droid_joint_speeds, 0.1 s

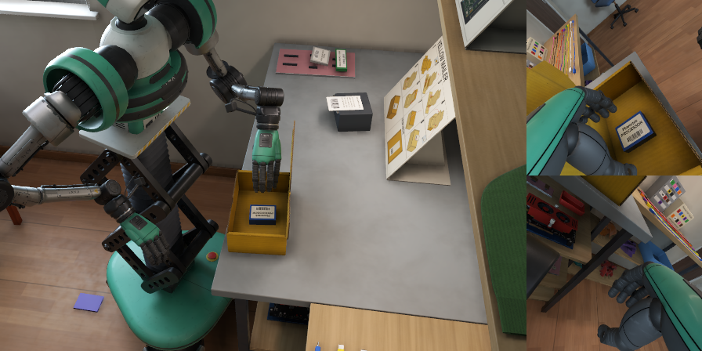R joints -42 60 -42 128 -58 -61 103, 158 -229 745, 19 -9 -98, 98 -8 19, 40, tips 15 19 124, 21 75 125, 4 75 126, -13 75 122, -27 77 109. L joints 13 19 -27 123 42 -87 -23, 363 18 926, -1 -2 -100, -40 92 -2, 77, tips 15 -1 124, 21 -92 125, 5 -93 125, -13 -93 121, -28 -94 107. Torso joints 322. Base. Camera 892 -953 2000, -34 63 -70, 89 47 -1

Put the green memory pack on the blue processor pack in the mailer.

[0.01, 0.01, 0.01, -0.02, 0.02, 0.03, 0.02, 0.58, 0.000, 0.000, 0.000, 0.000, 0.000, 0.000, 0.000, 0.000, 0.000, 0.000, 0.000, 0.000, 0.000, 0.000, 0.000, -0.79, 0.49, 0.97, 0.35, 0.72, 0.12, -0.33, 0.20, 0.000, 0.000, 0.000, 0.000, 0.000, 0.000, 0.000, 0.000, 0.000, 0.000, 0.000, 0.000, 0.000, 0.000, 0.000, 0.004, 0.000, 0.000, 0.00]
